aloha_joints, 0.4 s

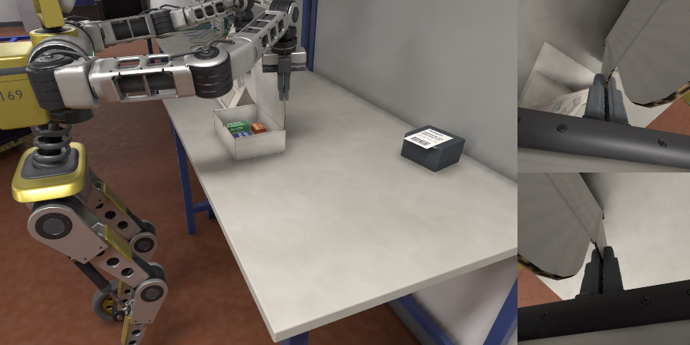R joints 92 22 -75 62 -96 101 -31, 573 -146 190, 6 5 -100, 94 -34 4, 2. L joints 92 20 -74 62 -97 101 -29, 572 132 190, 6 -4 -100, -94 -35 -4, 2. Torso joints 406. Base. Camera 168 -1020 528, 30 80 -52, 93 -36 -1
[1.598, 0.356, -1.285, 1.081, -1.698, 1.766, -0.505, 0.02, 1.608, 0.386, -1.303, 1.080, -1.674, 1.762, -0.546, 0.02, 0.406, 0.000, 0.000, 0.000]

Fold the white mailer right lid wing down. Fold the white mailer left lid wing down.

[1.576, 0.412, -1.272, 1.240, -1.719, 1.746, -0.116, 0.00, 1.586, 0.445, -1.293, 1.245, -1.700, 1.735, -0.156, 0.00, 0.406, 0.000, 0.000, 0.000]
